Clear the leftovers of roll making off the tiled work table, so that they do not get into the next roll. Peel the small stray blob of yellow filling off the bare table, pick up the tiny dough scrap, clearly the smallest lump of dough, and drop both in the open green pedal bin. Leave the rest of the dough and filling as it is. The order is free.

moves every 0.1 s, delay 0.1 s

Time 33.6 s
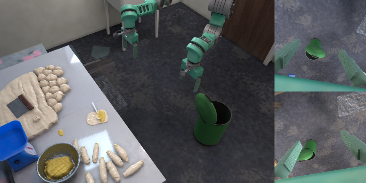C549 R485724521500600500446500584104e525686602 L565734464500600500445500584104e607706541

hold
B500500498
B500501492
B501503483
B501505474
B502506466
B502507459
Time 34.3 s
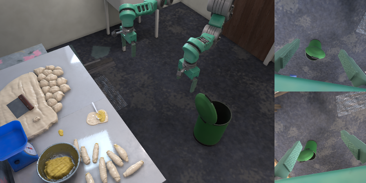C549 R482724524500600500449500586104e526686604 L560734463500600500449500586104e605706538

B503508451
B503509445
B503510439
B504511433
B504512428
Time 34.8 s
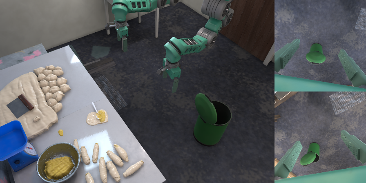C549 R472724538500600500466500594104e529686609 L536734465500600500466500594104e595706530

B504513424
B504513421
B505514418
B505514417
B505514417
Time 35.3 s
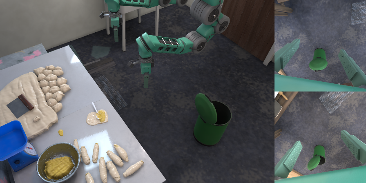C549 R461724564500600500495500600104e537686615 L502734475500600500494500600104e577706520

B505514416
B505514417
B504513421
B504512423
B504512427
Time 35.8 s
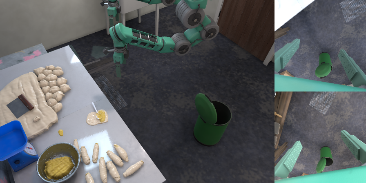C549 R458724593500600500525500597104e546686619 L470734496500600500525500597104e555706516

B504512430
B504511436
B503510442
B503509449
B502507455
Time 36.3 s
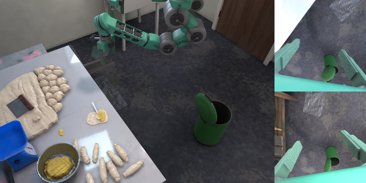C549 R463724617500600500549500587104e554686620 L450734520500600500548500588104e538706518

B502506463
B502505471
B501504479
B500501488
hold
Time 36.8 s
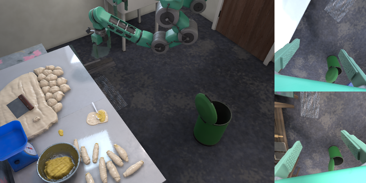C549 R467724628500600500559500580104e558686620 L442734534500600500559500581104e529706521

hold
hold
hold
hold
L494499493501496502460
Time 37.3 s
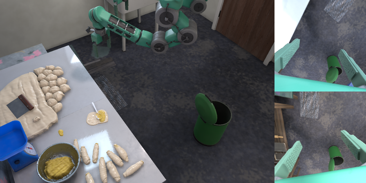C549 R468724629500600500560500580104e558686620 L442734534500600500560500580104e529706521

L487498485502492503460
L480498478503488505460
L475498472503485507500e487511498
L472497467503484508500
L471496466503484508460e486505495
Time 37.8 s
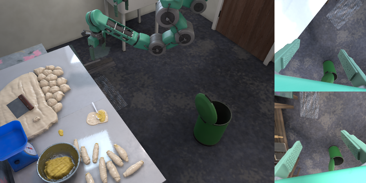C549 R468724629500600500560500580104e558686620 L434733526493600504546500589100e524711521

L468495464503484509462
L468496462502484509500
L466496458501484509500
L465495457501485509500
L465495456501485509500
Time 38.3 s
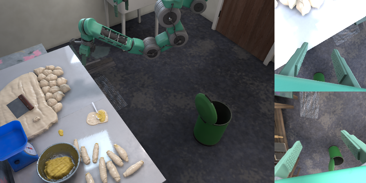C549 R468724629500600500560500580104e558686620 L417731506477597504518500598056e514715517

L466495455500486508500
L466495455499487508500
L466496455499487507500
L467496455499487506500
L467496454499488506500
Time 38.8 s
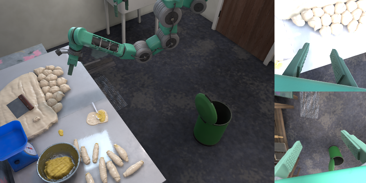C549 R468724629500600500560500580104e558686620 L399729482463593497492500600054e501715510

L467495454499489505500
L467496455499489504500
L467495455498490504500
L469496455498490503500
L469496456498490503500
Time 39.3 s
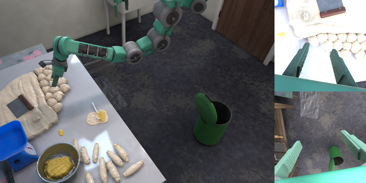C549 R468724629500600500560500580104e558686620 L381726457458590488472499596054e487708500

L469496457499491502500
L473497462499492502500
L477497467499493502500
L483499476499495501500
L487499483499497501500
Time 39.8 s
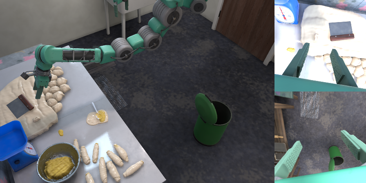C549 R468724629500600500560500580104e558686620 L367724436458588480456499590054e475694490

L493500491
hold
hold
hold
hold
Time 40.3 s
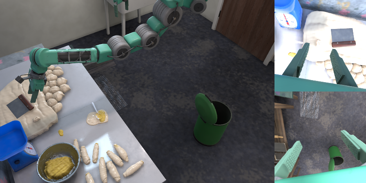C549 R468724629500600500560500580104e558686620 L363724431457588478454500589054e472690488

R500504500e500504500 L500504500e500501501
R500511500e500511500 L500511500e500508501
R500519500e500517500 L500519500e500516501
R500524500e501521500 L500524501e500521501
R500522500e501521500 L500522500e500520501
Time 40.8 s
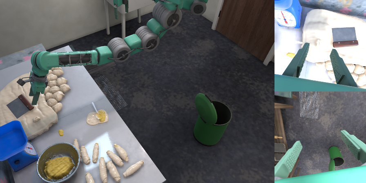C549 R468730629500600500560500580104e558690620 L363730431457588478454500589054e472693488

R500519500e500520500 L500519500e500519500
R500518500e500519500 L500519500e500519500
R500520500e500519500 L500520500e500519500
R500518500e500518500 L500518500e500518500
R500517500e500518500 L500517500e500518500
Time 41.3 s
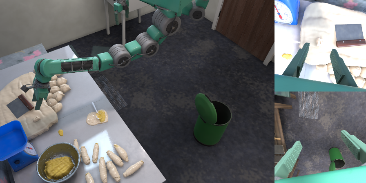C549 R468742629500600500560500580104e559703620 L363742431457588478454500589054e472705488

R500517500e500518500 L500517500e500518500
R500518500e500518500 L500518500e500518500
R500518500e500518500 L500518500e500518500
R500515500e500516500 L500515500e499517500
R500508500e500510500 L500508500e499513499
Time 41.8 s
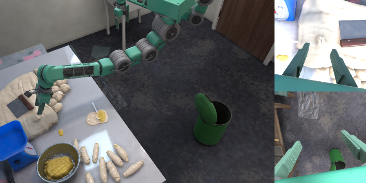C549 R468750629500600500560500580104e559711620 L363750431457588478454500589054e472713488

Le498505500
hold
hold
hold
L492518497499500502500
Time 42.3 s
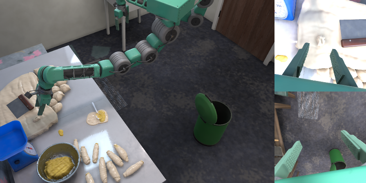C549 R468751629500600500560500580104e558713620 L363751431457588478454500589054e472716488

L483532494498500503500
L484535494498500502500
L487522494
L491515495
L494509497500500501489
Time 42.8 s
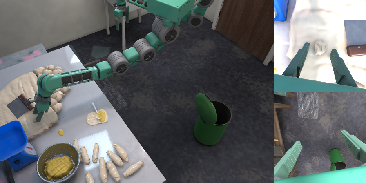C549 R468751629500600500560500580104e558713620 L357764428455586476454500589054e469715487

L497506498
L499505499500500500477
L499503499
L498503500500500500466
L498503500
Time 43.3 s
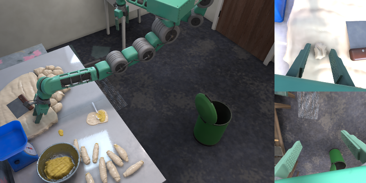C549 R468751629500600500560500580104e558713620 L355767427455586476454500589039e468713486

L498502500
L499502499
hold
hold
L500500500500500500494
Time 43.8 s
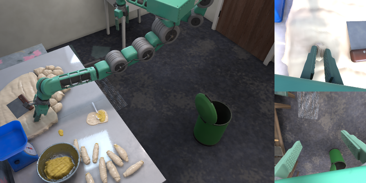C549 R468751629500600500560500580104e558713620 L355767427454586476454500589019e467712486

hold
hold
hold
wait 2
L501499500
L501496501
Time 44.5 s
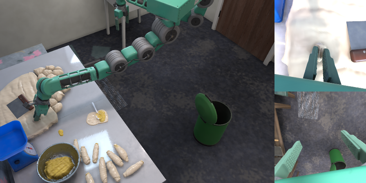C549 R468751629500600500560500580104e558713620 L354767427454586476454500589014e467712486

L501492501
L504483502
L508474504
L515469507
L522469511
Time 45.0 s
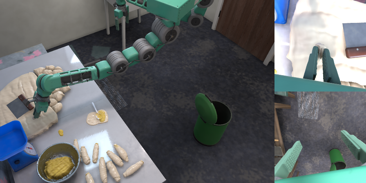C549 R468751629500600500560500580104e558713620 L357759429454586476454500589013e470716487

L532478513
L540490513501499499500
L547497514501498499500
L549497514500498499500
L551498515501498498500
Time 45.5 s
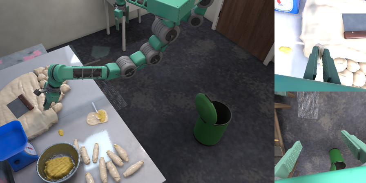C549 R468751629500600500560500580104e558713620 L374750435455586476453500588013e481729492

L551499515501498497500
L551498515502498497500
L551499516502498496500
L551500516503497495500
L552501516504497494500
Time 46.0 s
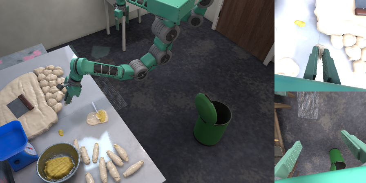C549 R468751629500600500560500580104e558713620 L404749444459588476449500586013e501742501

L552501516504497493500
L552502516505497492500
L552504516506497491500
L553505516506497490500
L553507517506496490500
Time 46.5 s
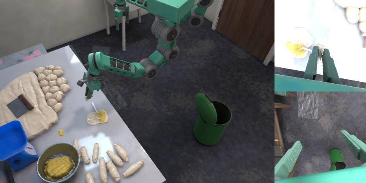C549 R468751629500600500560500580104e558713620 L429749452470593481445500583013e513744506

L551508518507496490500
L543509514506497491500
L532509510505497493500
L517507505
L506503502
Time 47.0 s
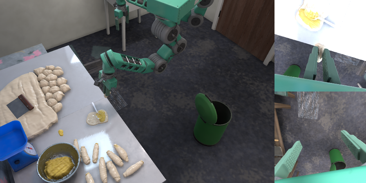C549 R468751629500600500560500580104e558713620 L453753459485598489440500580013e526741514

Le503491502
L500500500500500499500
hold
hold
hold
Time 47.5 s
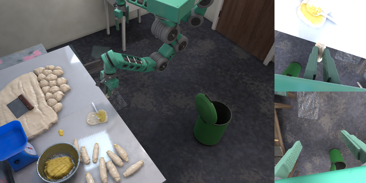C549 R468751629500600500560500580104e558713620 L454753460487599490439500579013e528739515

B498496503
B495489509
B491482515
B487474521
B483467526
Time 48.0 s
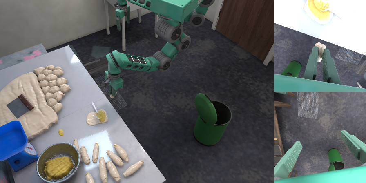C549 R472751628500600500557500582104e563713623 L465753459487599489436500577013e537739517

B480460531
B477454536
B475448541
B474444544
B472441547
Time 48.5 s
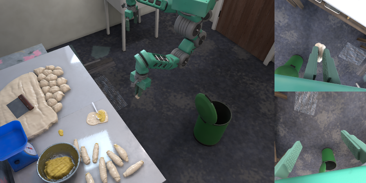C549 R487751628500600500546500589104e576713632 L501753459489599488427500569013e561739524

B471438549
B470436550
B470435550
B470436551
B471437550
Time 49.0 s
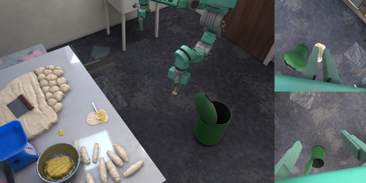C549 R510751631500600500529500596104e596713651 L555753467491599486416500554013e601739542

B471439548
B472441546
B474445543
B476450540
B479455536
